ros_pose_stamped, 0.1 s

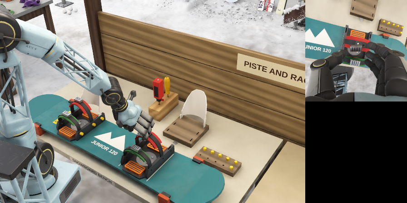R 430 -259 238, 36 -16 -92, -12 -98 13, 57, tips 0 -41 176, 30 39 178, 0 39 178, -30 39 178. Base. Camera -652 -810 1239, 75 33 -58, 36 -93 -6
pose: {position: {x: 0.4295, y: -0.2587, z: 0.2383}, orientation: {x: 0.978, y: -0.049, z: 0.189, w: 0.075}}
gripper: {position: 0.0572}
thumb: {thumb_x: 0.0000, thumb_y: -0.0411, thumb_z: 0.1756}
index: {index_x: 0.0303, index_y: 0.0394, index_z: 0.1781}
middle: {middle_x: 0.0000, middle_y: 0.0393, middle_z: 0.1784}
ring: {ring_x: -0.0303, ring_y: 0.0392, ring_z: 0.1781}
base: {forward: 0.0000, left: 0.0000, turn_left: 0.000}

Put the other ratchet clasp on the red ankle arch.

pose: {position: {x: 0.4304, y: -0.2585, z: 0.2367}, orientation: {x: 0.978, y: -0.047, z: 0.191, w: 0.075}}
gripper: {position: 0.0574}
thumb: {thumb_x: 0.0000, thumb_y: -0.0414, thumb_z: 0.1756}
index: {index_x: 0.0303, index_y: 0.0395, index_z: 0.1780}
middle: {middle_x: 0.0000, middle_y: 0.0395, middle_z: 0.1783}
ring: {ring_x: -0.0303, ring_y: 0.0389, ring_z: 0.1780}
